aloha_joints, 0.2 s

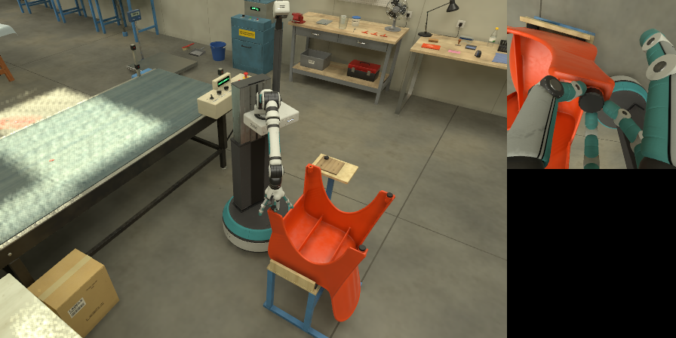R joints 33 57 70 0 53 166, 617 -364 488, 0 0 -100, -94 33 0, 31, tips 0 -24 147, 89 -29 145, 13 19 147, -14 19 147, -94 -31 144. Torso joints 805. Base. Camera 1657 -1266 1840, -63 46 -62, 59 81 0
[0.580, 0.996, 1.223, 0.001, 0.919, 2.895, 0.20, 0.000, -0.024, 0.147, 0.089, -0.029, 0.145, 0.013, 0.019, 0.147, -0.014, 0.019, 0.147, -0.094, -0.031, 0.144, 0.805, 0.000, 0.000, 0.000]

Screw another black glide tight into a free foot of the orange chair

[0.580, 0.995, 1.221, 0.002, 0.923, 2.596, 0.21, 0.000, -0.025, 0.147, 0.090, -0.029, 0.144, 0.014, 0.019, 0.146, -0.014, 0.020, 0.146, -0.096, -0.032, 0.143, 0.805, 0.000, 0.000, 0.000]
